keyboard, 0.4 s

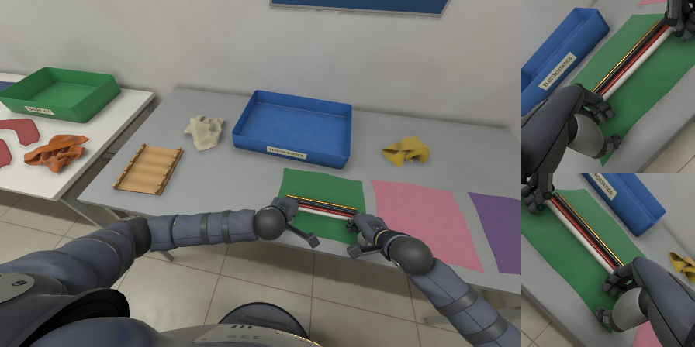R 286 631 247, 0 100 5, -4 -5 100, 26, tips 15 26 124, 21 67 126, 4 68 125, -12 68 122, -28 70 109. L 86 631 294, 3 100 4, -47 5 -88, 27, tips 15 -26 125, 22 -67 126, 4 -68 125, -12 -68 122, -28 -70 110. Base. Head 10 52. Camera 648, 0 79 61, 100 0 0

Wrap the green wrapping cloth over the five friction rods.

R> f3 L> f5 x1
